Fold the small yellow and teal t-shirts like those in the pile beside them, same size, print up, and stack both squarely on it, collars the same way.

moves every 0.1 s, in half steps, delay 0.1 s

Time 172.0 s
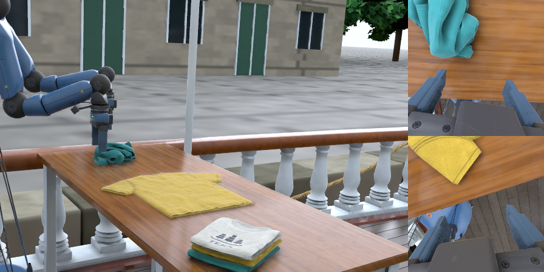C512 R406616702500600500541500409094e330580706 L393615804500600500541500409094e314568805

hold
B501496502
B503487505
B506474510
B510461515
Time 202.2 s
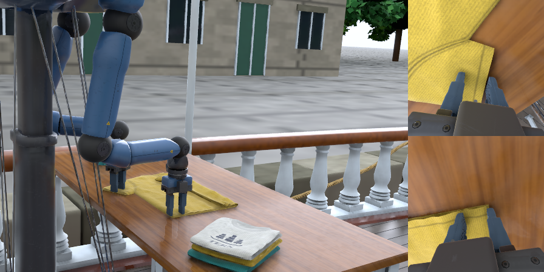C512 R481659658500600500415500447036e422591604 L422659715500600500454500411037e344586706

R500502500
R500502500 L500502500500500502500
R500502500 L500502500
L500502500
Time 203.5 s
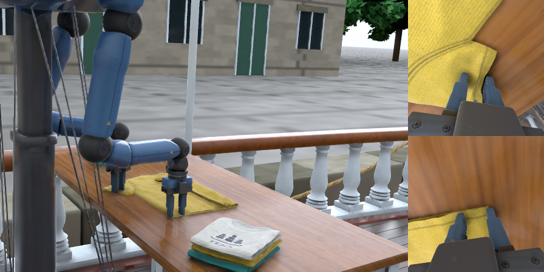C512 R481660658501600500415501447028e422591605 L423660715500600500454500411026e345586706

R504504502 L502504504
R504504502500500500495 L502504504498500502495
R506504504 L502504506
R506504504500500500494 L502504504500500500495
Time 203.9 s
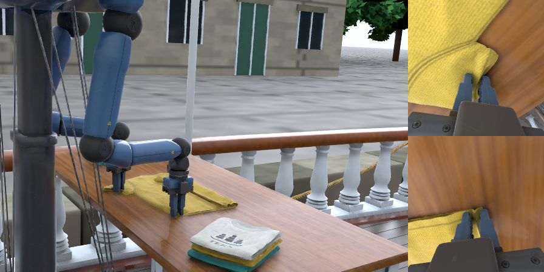C512 R482660658501600500415500447016e423591605 L423660716500600500454500411015e346586705

L504504504
R504504502500500502497 L502504504500500500497
R506504502 L502504506
R506504502 L502504506500500502495
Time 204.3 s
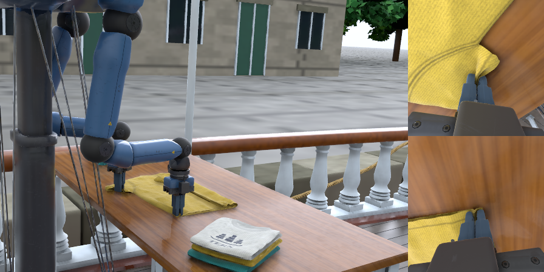C512 R483660659500600500415500447006e423591606 L424660717500600500454500411006e346587705

R506504502 L504504504
R506504502 L504504504
hold
R502504502
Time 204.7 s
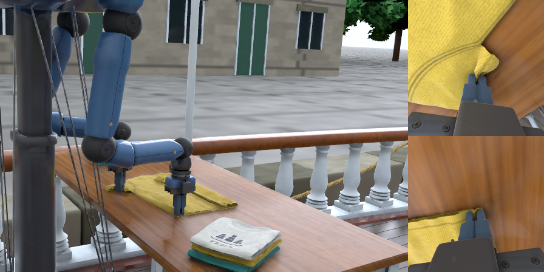C512 R484660659500600500415500447006e424592607 L424660717500600500454500411004e347587705

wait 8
R502502502 L502502502500502500500
R504498502 L506488506500508498500
R506492504 L511472509500514498500
R508486505 L515462509500518500500
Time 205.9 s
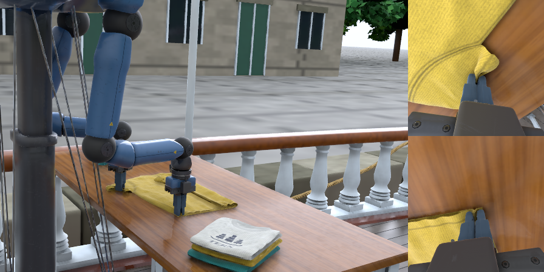C512 R484660659500600500415500447005e424592607 L424659718500600500452500412004e347587704

R508486505 L517462511500518500500
R508486505498500502500 L521464512500518500500
R508486505 L523466514500518500500
R509488507500500502500 L525468516500518500500
